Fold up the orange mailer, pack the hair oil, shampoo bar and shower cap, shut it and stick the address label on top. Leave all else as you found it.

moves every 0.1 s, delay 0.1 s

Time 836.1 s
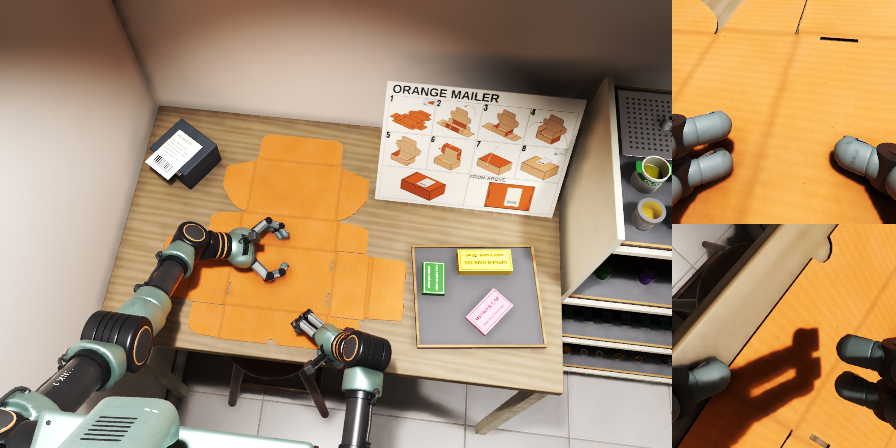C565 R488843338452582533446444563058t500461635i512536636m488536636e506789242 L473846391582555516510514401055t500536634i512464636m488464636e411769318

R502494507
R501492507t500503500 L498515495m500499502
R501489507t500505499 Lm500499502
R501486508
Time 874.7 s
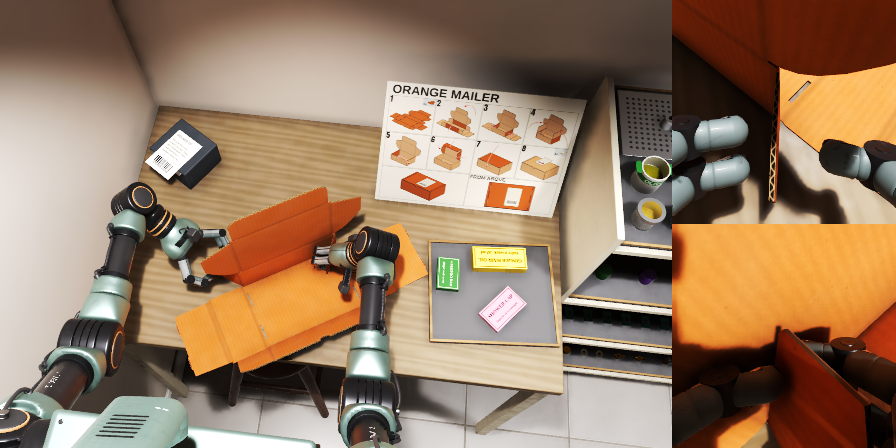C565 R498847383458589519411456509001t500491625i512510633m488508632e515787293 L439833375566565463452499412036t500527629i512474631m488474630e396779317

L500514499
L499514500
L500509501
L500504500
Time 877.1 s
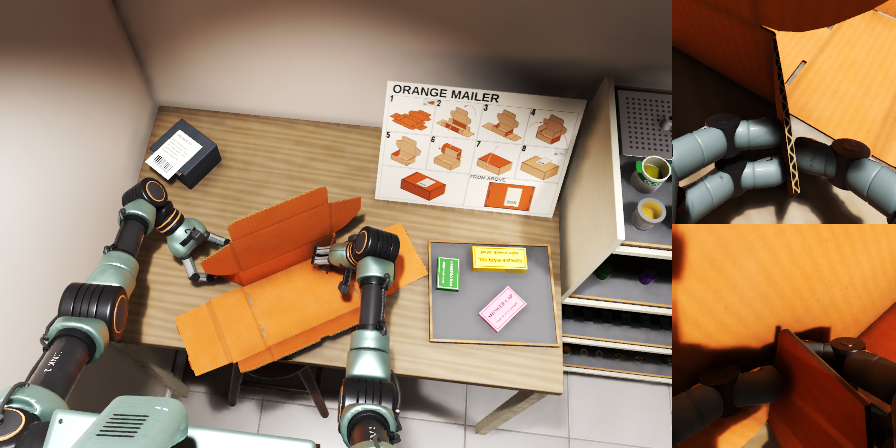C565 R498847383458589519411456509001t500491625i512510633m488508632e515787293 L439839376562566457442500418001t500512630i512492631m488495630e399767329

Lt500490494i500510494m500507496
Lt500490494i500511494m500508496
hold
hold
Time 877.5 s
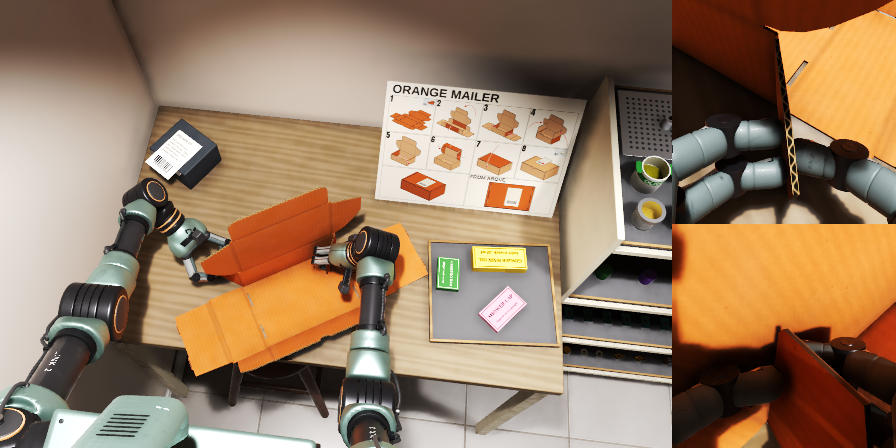C565 R498847383458589519411456509001t500491625i512510633m488508632e515787293 L439839376562566457443500418000t500510629i512493631m488495629e400767329

L499500498499496500500
L498500496499491499500
L497500494500488499500
L497500493500487499500
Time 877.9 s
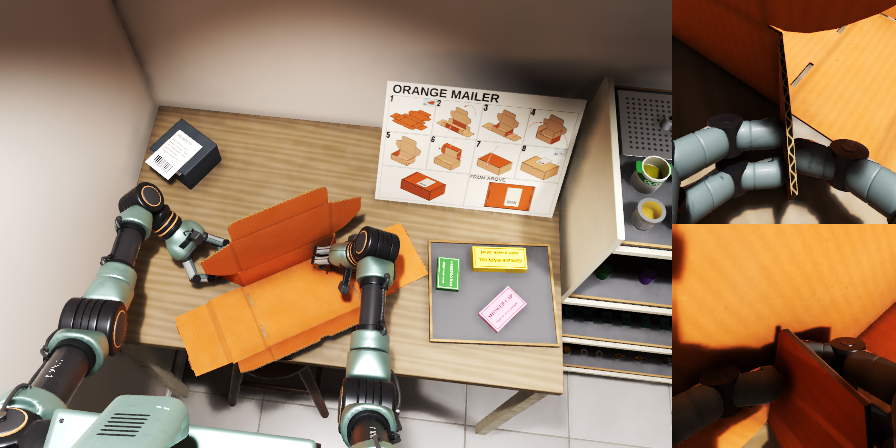C565 R498847383458589519411456509001t500491625i512510633m488508632e515787293 L439839375566565462450500413000t500510629i512493631m488496629e398773324

L497500492499483499500
L497501490499479499500
L497501488499476498500
L498501487499475497500
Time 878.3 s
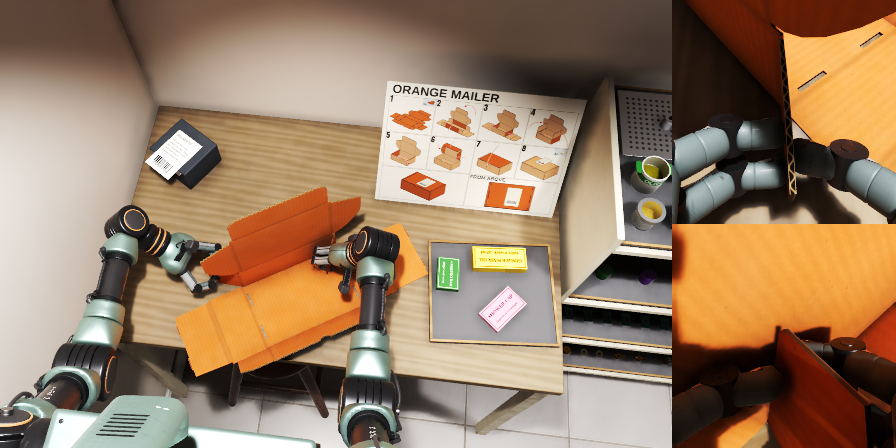C565 R498847383458589519411456509001t500491625i512510633m488508632e515787293 L438839372574564482475501403000t500510629i512493631m488496629e392786308

L500501487499474497500
L501501487499474496500
L502501487500475496500
L503501487500475496500
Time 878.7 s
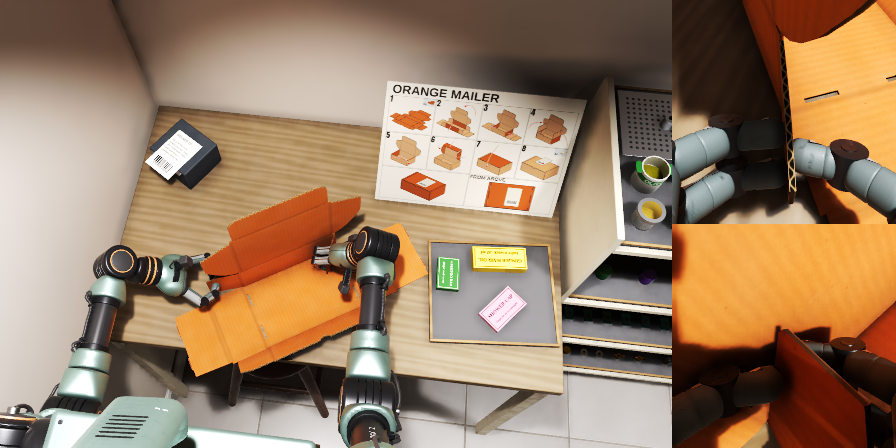C565 R498847383458589519411456509001t500491625i512510633m488508632e516787293 L438839368579561510513500401000t500510629i512494631m488496629e386794286

L505502486500474497500
L507502486500475499500t500491495i500511492
L509502486498475500500
L510502487497475500500
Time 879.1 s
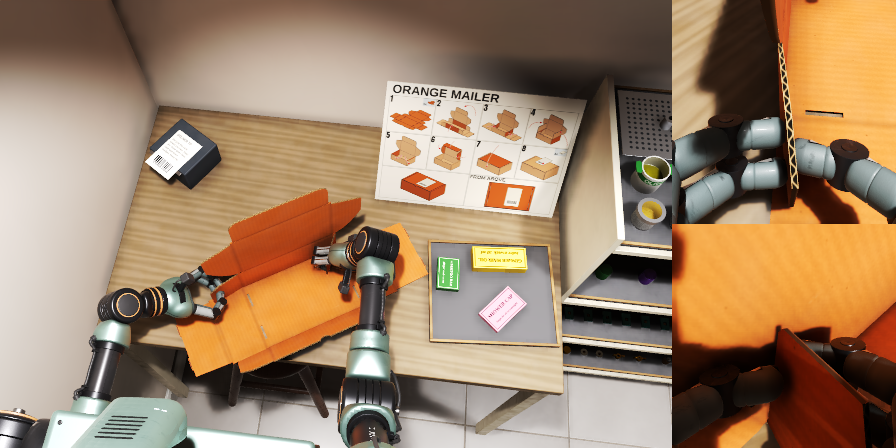C565 R498847383458589519411456509001t500491625i512510633m488508632e516787293 L440839364570559539549500413000t500511629i512493631m488496629e388797265

L510502493494475499500
L509502500491477498500
L507502511491481497500
L505502521492484497500
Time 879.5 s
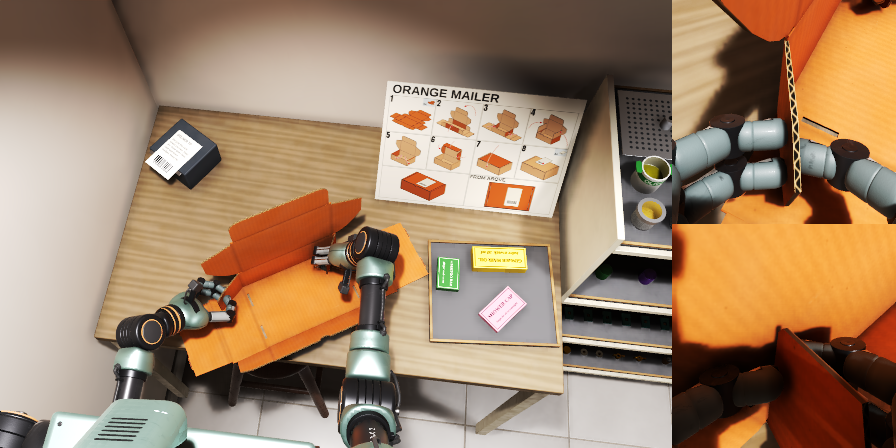C565 R498847383459589520410456509001t500491626i512510633m488508632e515786293 L443839362554563555576491436000t500511629i512495630m488495629e402796252

L503502527494489497500i500509494
R498511496 L502502529495493497500
L501502529495495496500
L502502528495497496500
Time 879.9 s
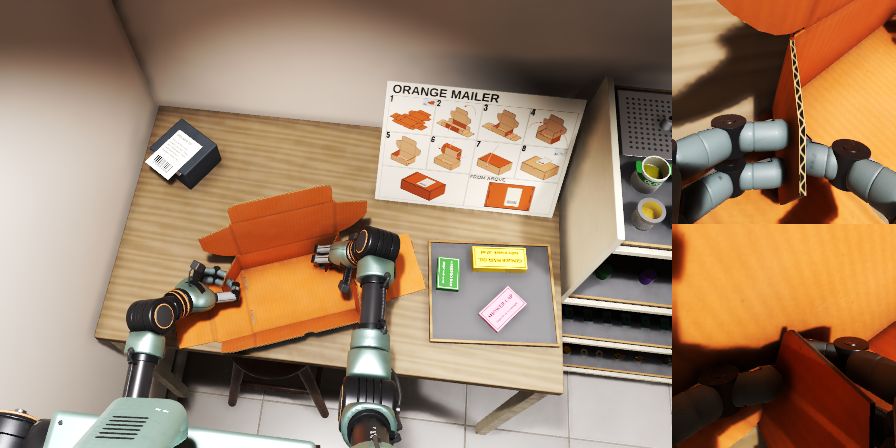C565 R498847384458589520411456510002t500490626i512512634m488507632e516786294 L443839372549566557584483448000t500511629i512495629m488495629e406797259

L503503528495498497500i500508496
L505503527495498497500
L507502527495498496500
L509503525495497495500
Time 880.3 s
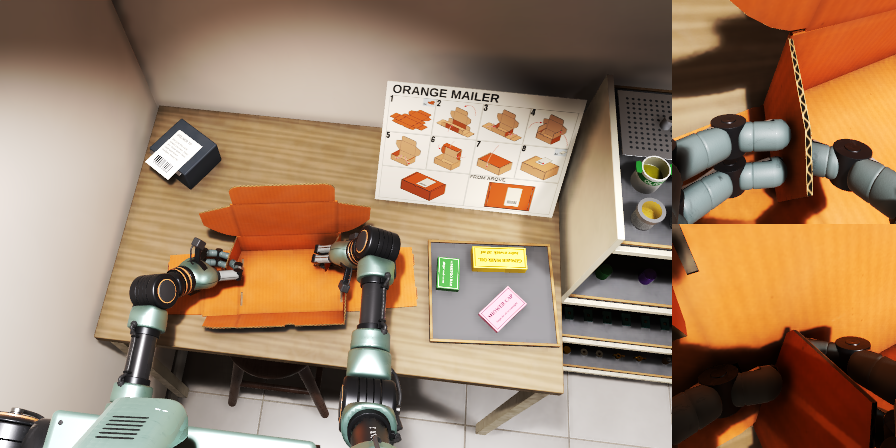C565 R498847384459589520411456510002t500490626i512513635m488506632e516786294 L444839383550567555585476453000t500512629i512495629m488494630e405797271

L507502517496498496500
L504502506
Lt500488493m500510494
hold
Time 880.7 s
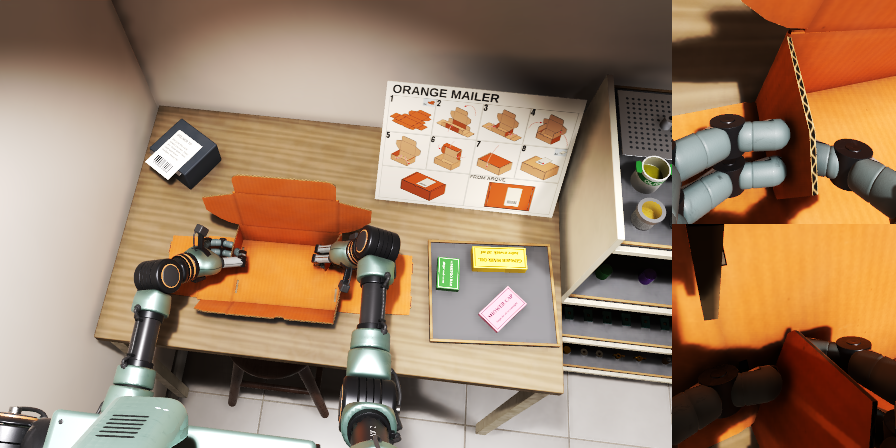C565 R498847384459589520411456511002t500490626i512513635m488506632e516786294 L445839389551567553585471456001t500513630i512495629m488494630e406796279

L500500500500500500500
hold
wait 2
L500500500500500500500
hold
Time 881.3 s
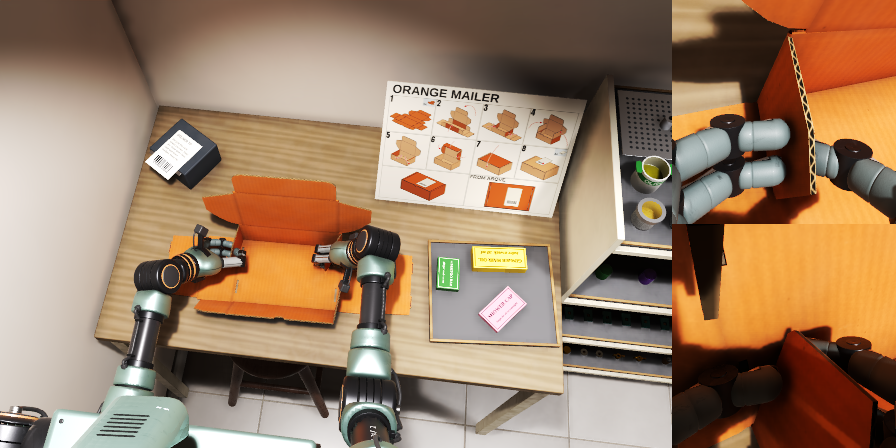C565 R498847384459589520411456511002t500490626i512513635m488506632e516786294 L445839389551567554585472456001t500513630i512495630m488494631e406796278

Li500507496m500511493
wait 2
Lt500493496i500504498m500506496
Lt500499500i500501500m500501500
Lt500501500i500499500m500499500
Lt500503500i500497500m500497500
Lt500504500i500496500m500496500
Lt500507499i500491500m500490500
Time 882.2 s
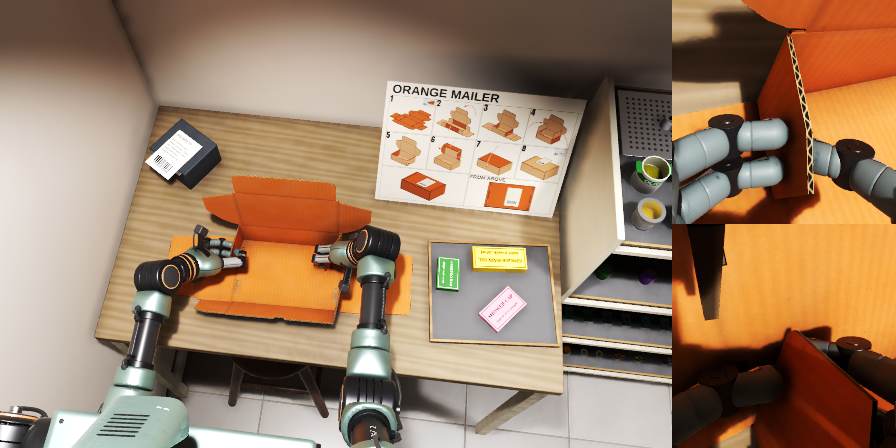C565 R498847384459589520411456511002t500490626i512513635m488506632e516786294 L445839388550567554585472456004t500514631i512493630m488492631e406796278

Lt500513499i500483500m500483499
Lt500518502i500478503m500473500
Lt500516505i500479506m500470503
Lm500475503
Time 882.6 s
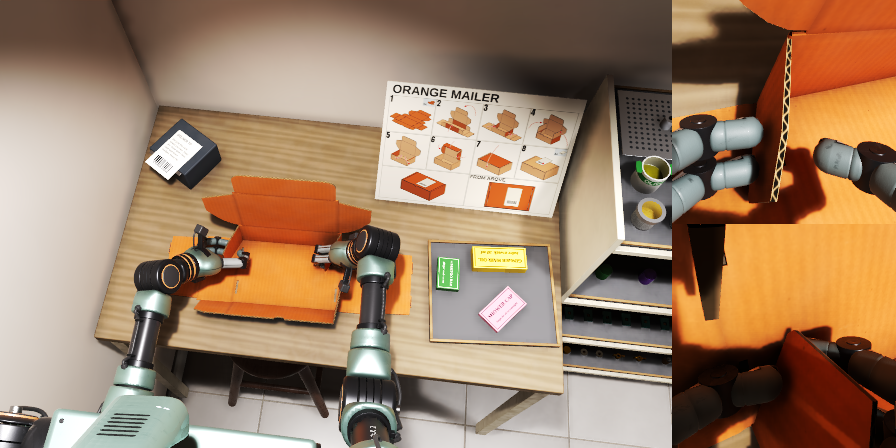C565 R498847384459589520411456510002t500490626i512513635m488506632e516786294 L445839389551567554585472456034t500527630i512478631m488475631e406796278

Lm500494504
Lm500506503
Lm500510502
Lm500508501
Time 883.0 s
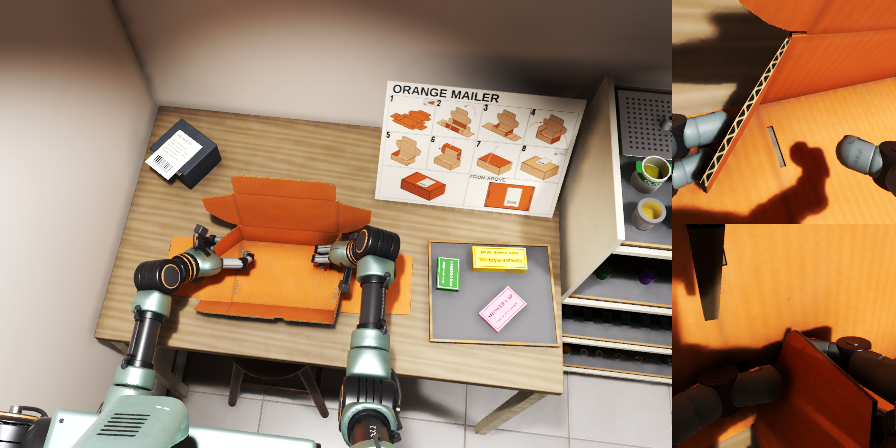C565 R498847384459589520411456510002t500490626i512513635m488506632e516786294 L445839389551567554585472456059t500537635i512464636m488457635e406796278

L503499497499500499500m500506500
L509499491496500497500
L515501488494501495500m500503499
L517502488494501494500
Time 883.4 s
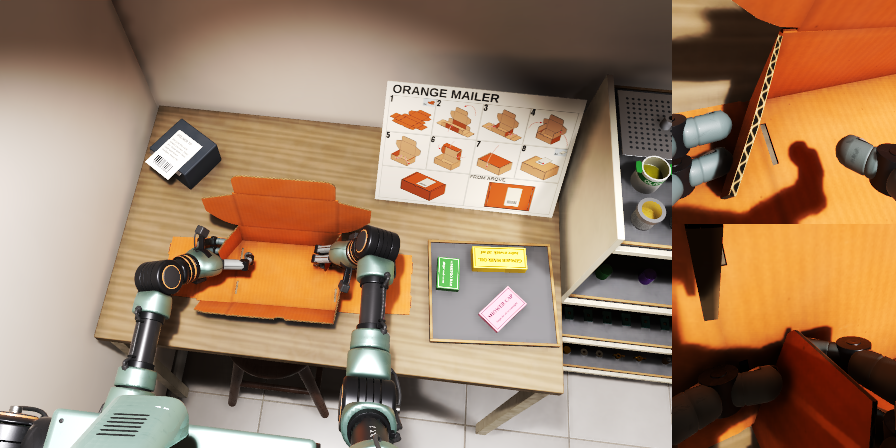C565 R498847384459589520411456510002t500490626i512513635m488506632e516786294 L447839387552568552584469456056t500537635i512464636m488464636e406796278

L518501491494502492500
L520499495493503490500
L520496501492503489500
L519496504492502489500m500499500
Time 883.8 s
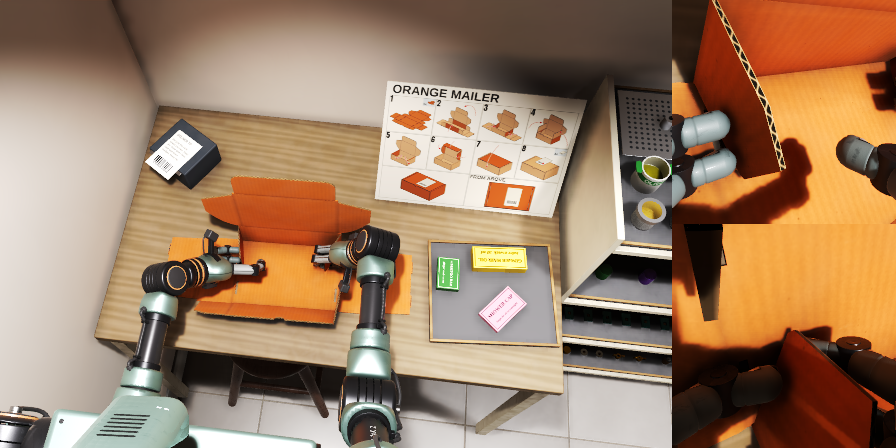C565 R498847384459589520411456510002t500490626i512513635m488506632e516786294 L455839383561566544579455458056t500537635i512463636m488466636e409796279

L517495506493500489500i500502500m500498501
L513495507492499489500
L510495506493499490500i500502500m500499500
L505496503i500502500
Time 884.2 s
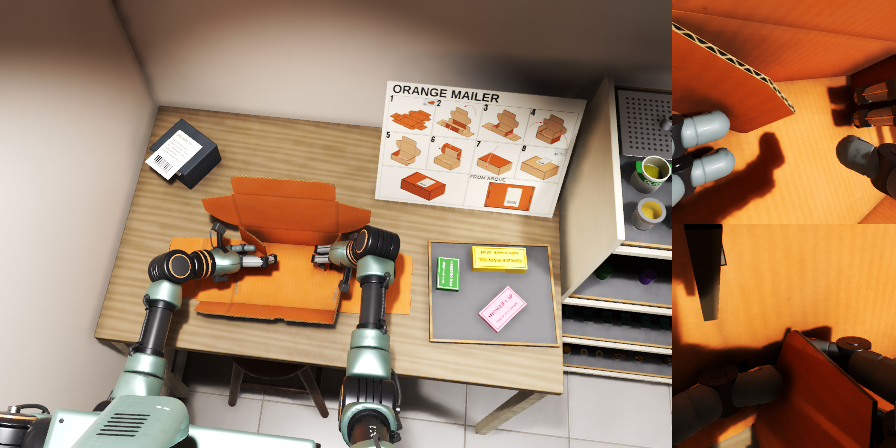C565 R498847384459589520411456510002t500490626i512513635m488506632e516786294 L462837385571560537570439463056t500537635i512463636m488465636e409795285

L498496496502502503500
L488492487509507513500
L478484482516514522500
L468475484521522528500
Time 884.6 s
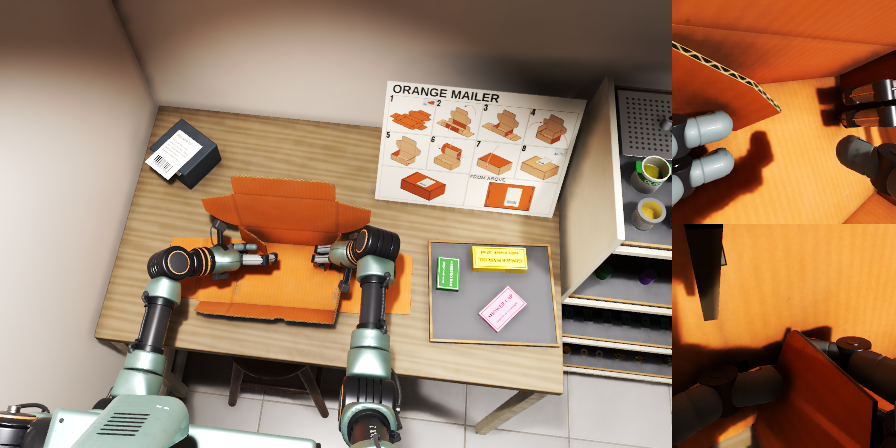C565 R498847384459589519411456510002t500490626i512513635m488506632e516786293 L461835383571561535571442459056t500537635i512465636m488465636e409795284

L466471490524528529500i500500499
L471473495524534527500
L478477498523538525500i500499500
L483484500523539522500
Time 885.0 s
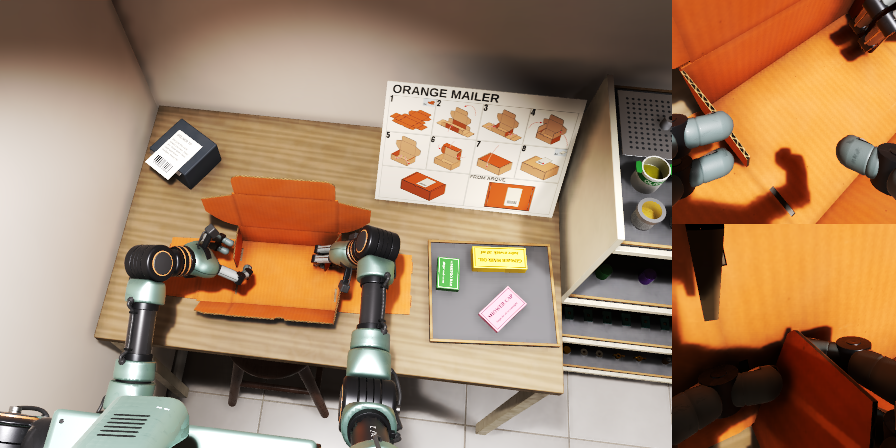C565 R498847384459589520411456510002t500490626i512513635m488506632e516786294 L448824378556575534560491421055t500537635i512465635m488465636e407796281

L489492501521540519500
L492496503520543516500
L494498505519545513500
L495500506519545510500
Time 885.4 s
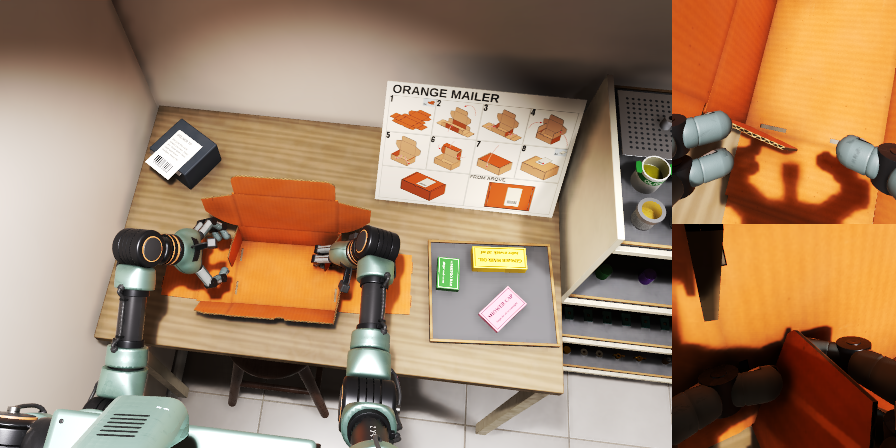C565 R498847384459589520411456510002t500490626i512513635m488506632e516786294 L443820378552581527502531405056t500537635i512464636m488465636e404795287

L497500507519545508500
L499501507521546506500
L502502507522544503500
L504504508523544502500
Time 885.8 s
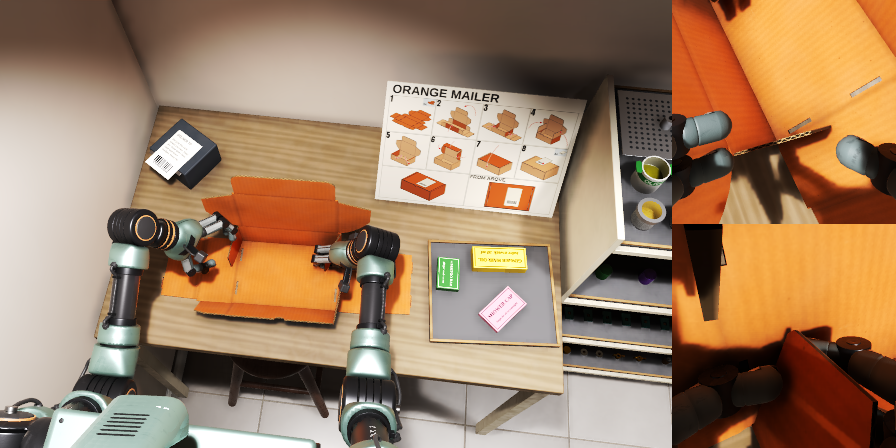C565 R498847384459589519411456510002t500490626i512513635m488506632e516786293 L441820381555582515441551438056t500537635i512464636m488465636e400792296

L511504510524543501500
L524502513526540500500
L534498513525532499500
L539495511520519498500
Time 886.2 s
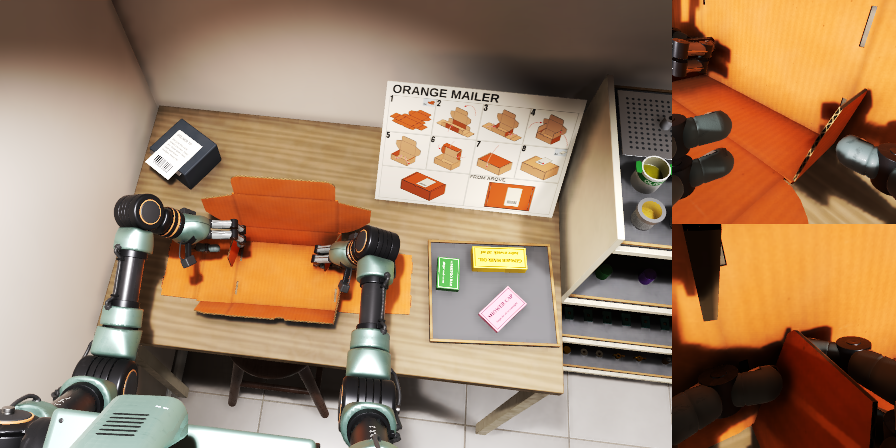C565 R498847384459589520411456510002t500490626i512513635m488506632e516786293 L447821385561579507421561504056t500537635i512464636m488465636e402788303

L533495508514508497500
L518497503
hold
L499499500500500500500
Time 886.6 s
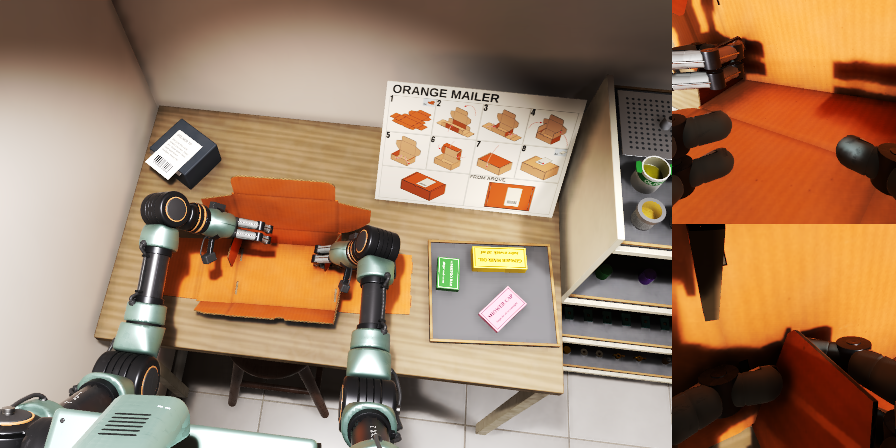C565 R498847384459589520411456510002t500490626i512513635m488506632e515786293 L460820389564576512425559531056t500537635i512464636m488465636e410787304

hold
L493499499498499501500
L480499497495496504500
L471503496492493506500
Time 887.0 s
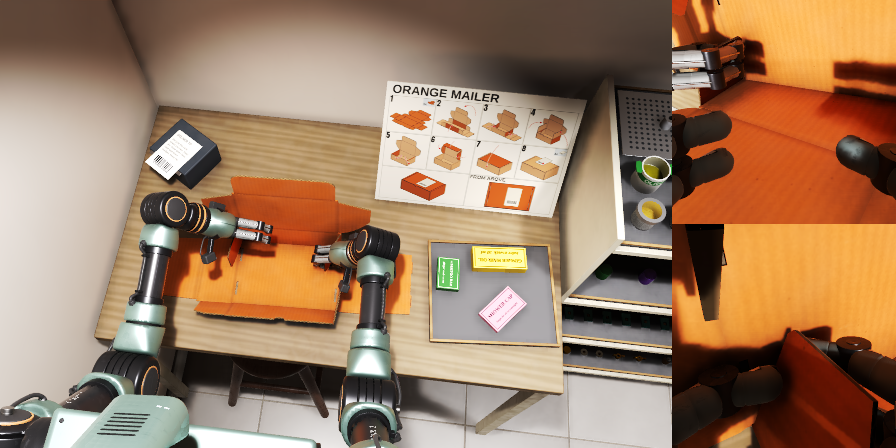C565 R498847384459589519411456510002t500490626i512513635m488506632e515786293 L458819389564576511425559530056t500537635i512464636m488465636e410787304

L469511496491492506500
L477522498493494505500
L489532499495497502500
L504531498498501496500
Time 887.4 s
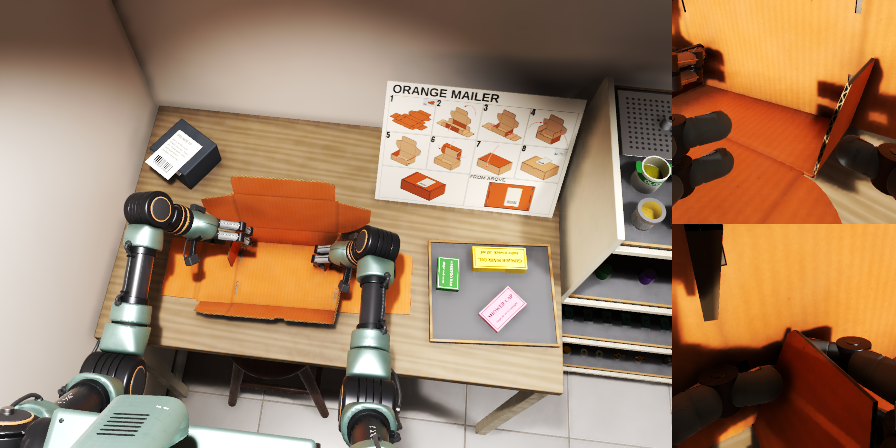C565 R498847384459589520411456510002t500490626i512513635m488506632e516786293 L447824387556582509418555516056t500537635i512464636m488465636e404788304

L519519495502505489500
L528507495506508485500
L531499499510509484500
L531496504513510484500
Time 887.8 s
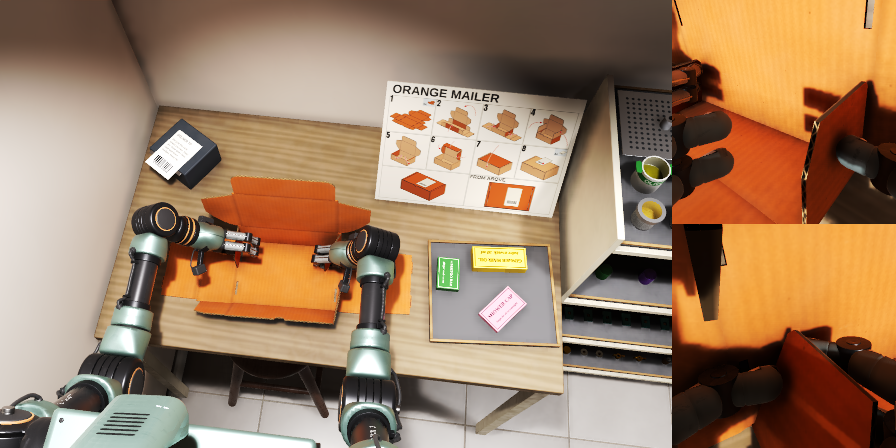C565 R498847384459589520411456510002t500490626i512513635m488506632e516786293 L453833386567574506427565522056t500537635i512464636m488465636e404788303

L529497508514510485500t500499500
L522499508512508488500
L511500504
L498497500499499501500
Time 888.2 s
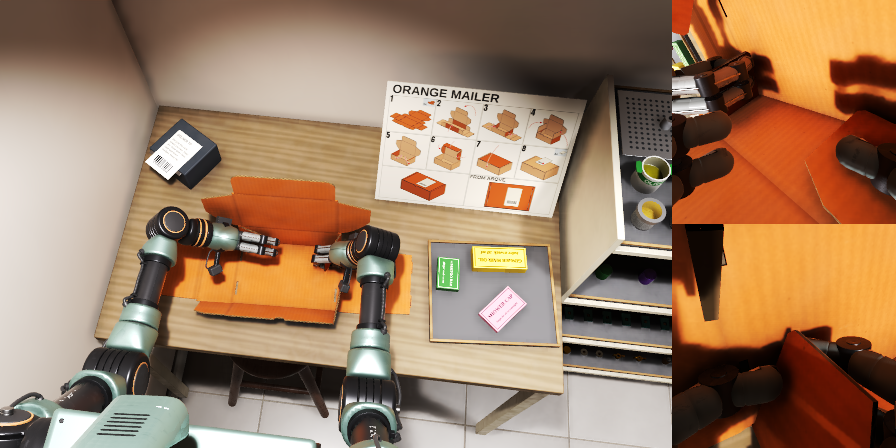C565 R498847384459589519411456510002t500490626i512513635m488506632e516786293 L465832388582557507446572544056t500537635i512464636m488465636e406786306

L486494496491494507500
L476492493487491511500
L469489494489491514500
L470483496494493514500
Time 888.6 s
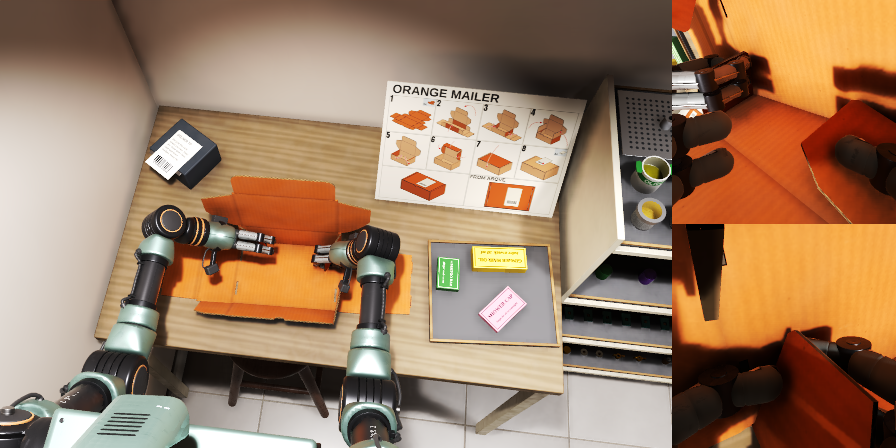C565 R498847384459589520411456510002t500490626i512513635m488506632e516786293 L461830387577563507438571533055t500537635i512464636m488465636e405788304

L482473499501498511500
L498473502505501507500
L515483507505501504500
L520494507503500502500
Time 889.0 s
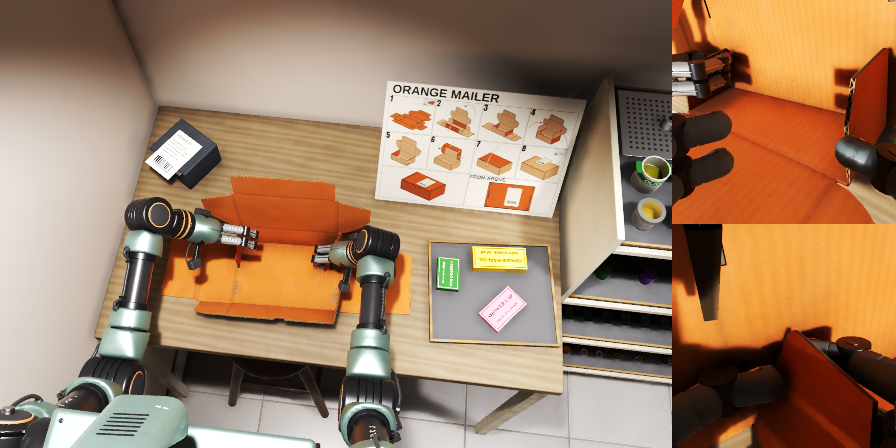C565 R498847384459589520411456510002t500490626i512513635m488506632e516786293 L452821386565575511426561528055t500537635i512464636m488465636e405789302

L512499504
hold
hold
hold
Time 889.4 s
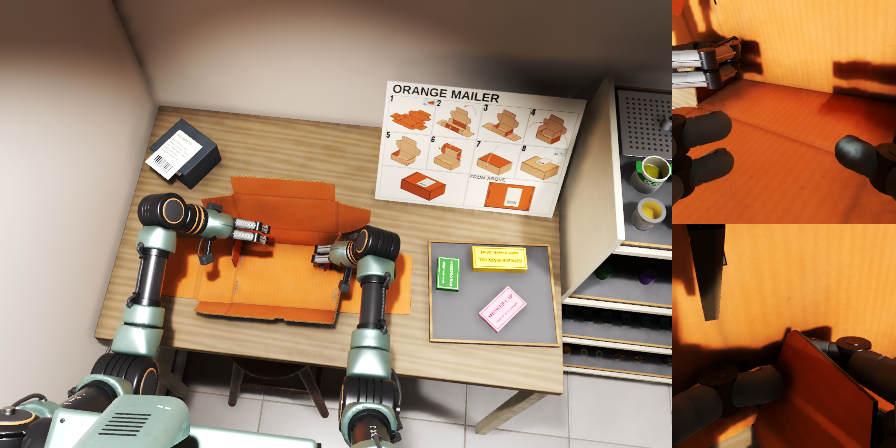C565 R498847384459589519411456510002t500490626i512513635m488506632e515786293 L458820388564576513425558530055t500537635i512464636m488465636e409787303

hold
hold
L500499499
hold
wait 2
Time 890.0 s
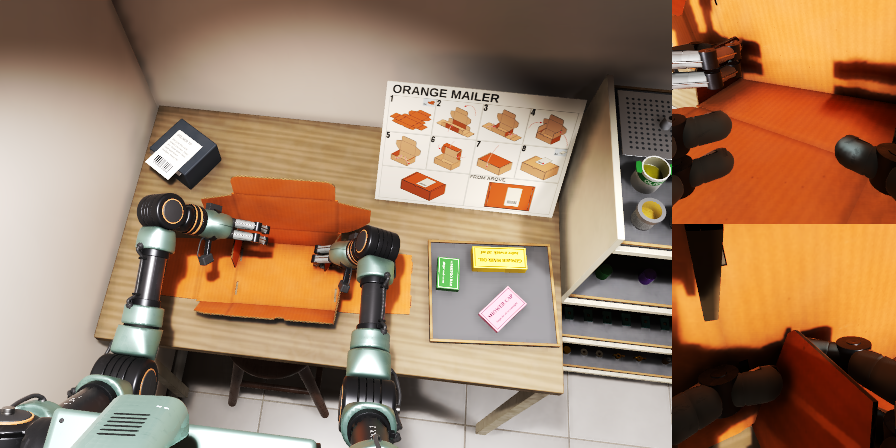C565 R498847384459589520411456510002t500490626i512513635m488506632e516786293 L458819388564576513425559530055t500537635i512464636m488465636e409788303

L498507500
L497513500
L497513500
R498510495 L499510500
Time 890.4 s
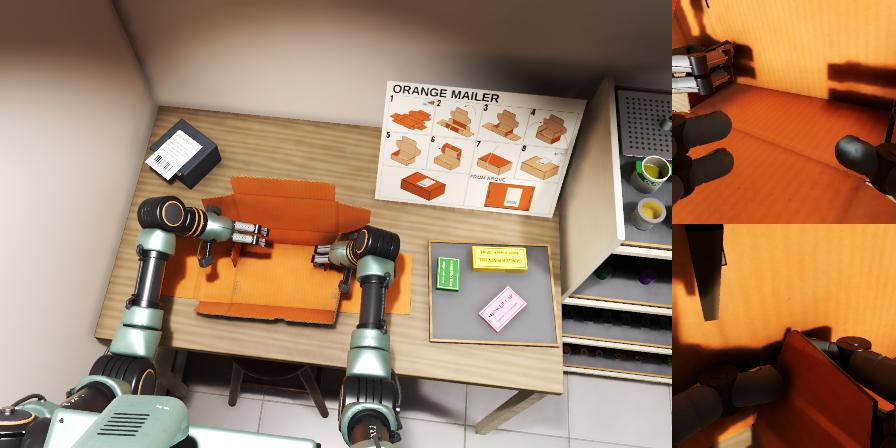C565 R498847384459589519411456510002t500490626i512513635m488506632e515786293 L457823388564576513425559530055t500537635i512464636m488465636e409788303

R498506498499499501500 L500508500
R498502500500500500500 L500510499
R498501501 L500509499t500505501
R498501501 L500508499t500507502
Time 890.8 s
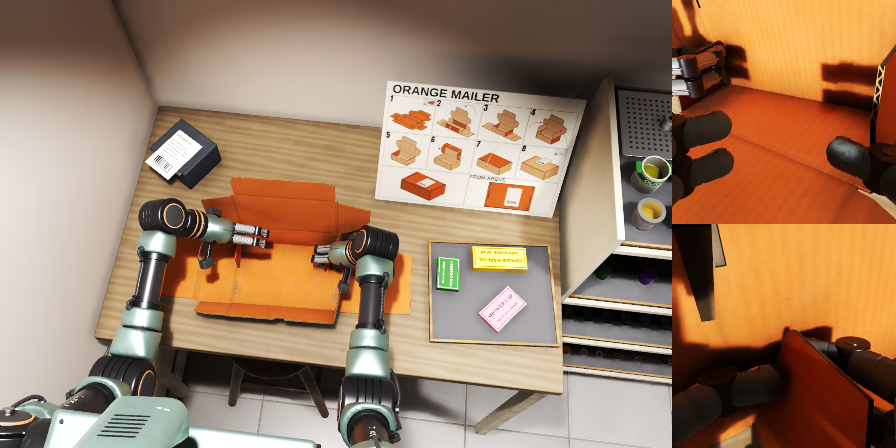C565 R498847384460589520410457511002t500490626i512512635m488506632e515786294 L457825388563576514424558530049t500531633i512464636m488465636e409788303

Lt500509503
Lt500511504
R499500500500500500500 Lt500512504
Lt500512504
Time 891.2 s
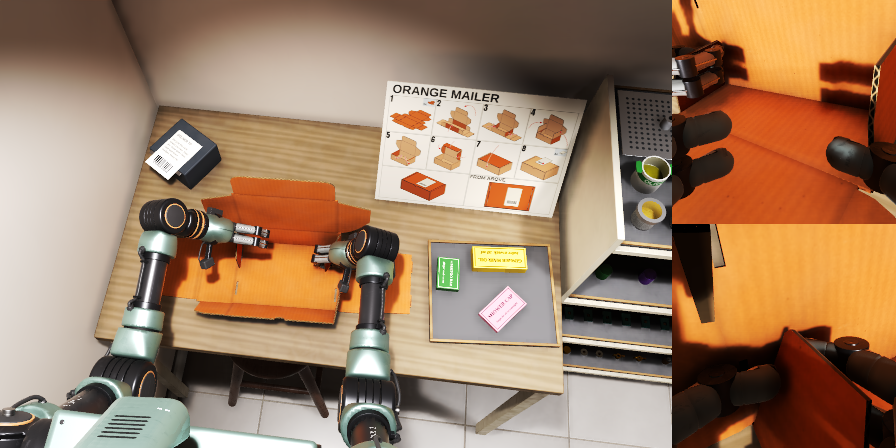C565 R498847384459589520410457511002t500489626i512512635m488506632e515786293 L457825388563577514424557530050t500532633i512464636m488465636e409788302

Ri500492494m500496497 Lt500512503
Lt500513503
Ri500493495 Lt500514503
Rt500501500i500497498m500499499 Lt500514503
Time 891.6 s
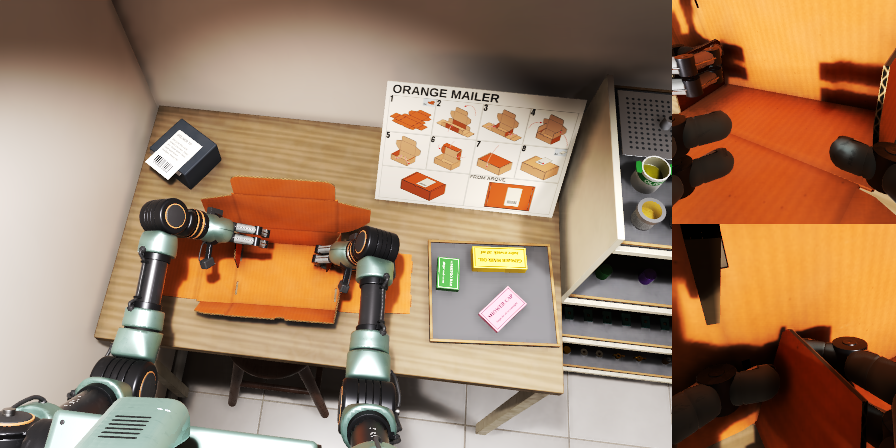C565 R498847383460589520410457511002t500489627i512511635m488506632e515787293 L457824388562577514423557530052t500534633i512464636m488465636e409788302

Rt500499500i500501500m500501500 Lt500514503
Rt500498500i500502500m500502500 Lt500514503
Rt500497501i500503500m500503500
Rt500496501i500504500m500504500
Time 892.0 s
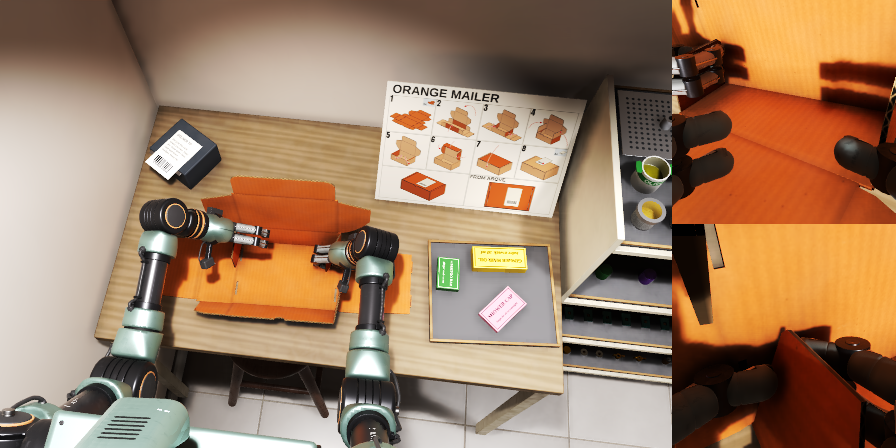C565 R498846384459589520410457511005t500488627i512513635m488507632e515786293 L457824388562577514423557530055t500536634i512464636m488465636e409788302

R500501501t500488501i500511497m500514499 Lt500512502
Rt500478502i500516497m500519499
Rt500476503i500512497m500516499 Lt500511502
Rt500479502
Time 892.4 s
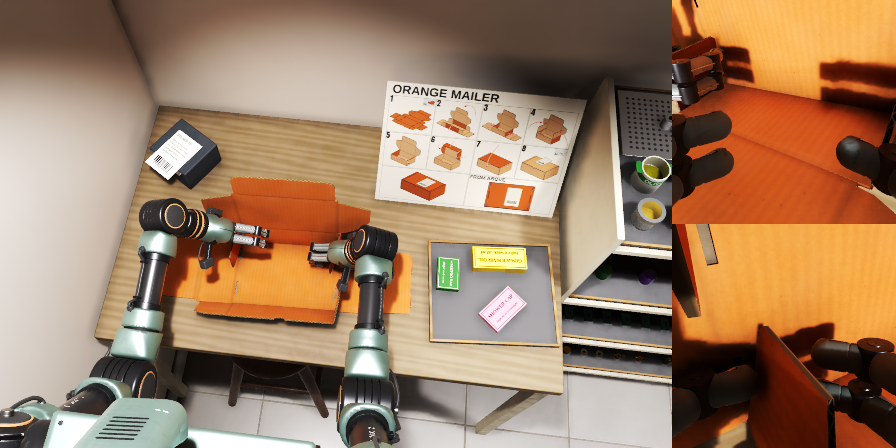C565 R497846384459589520410457510031t500475627i512525632m488522631e515786294 L457824388562577514423557530056t500537634i512464636m488465636e409788302

R502504499t500483503i500502499
R505502498499499502500t500487503i500500499
R508500497t500490503
R511497496499500503500t500495502
